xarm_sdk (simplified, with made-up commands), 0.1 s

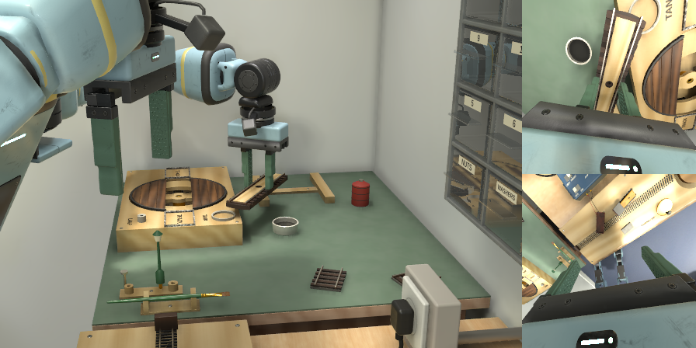R 422 -95 1119, 0 0 -100, 0 -100 0, 110. L 379 543 885, 1 0 -100, -99 16 -1, 35. Base. Camera 700 -684 1316, -24 92 -31, 97 25 0
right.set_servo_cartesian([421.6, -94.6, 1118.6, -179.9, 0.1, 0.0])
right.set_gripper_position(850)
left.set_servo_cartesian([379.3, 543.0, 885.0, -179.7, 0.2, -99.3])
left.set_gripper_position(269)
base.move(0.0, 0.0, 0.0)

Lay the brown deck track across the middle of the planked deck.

right.set_servo_cartesian([421.6, -94.7, 1118.6, -180.0, 0.0, 0.0])
left.set_servo_cartesian([329.8, 542.6, 885.9, -179.6, 0.2, -90.0])
left.set_gripper_position(192)
base.move(-0.1, -0.1, 0.0)
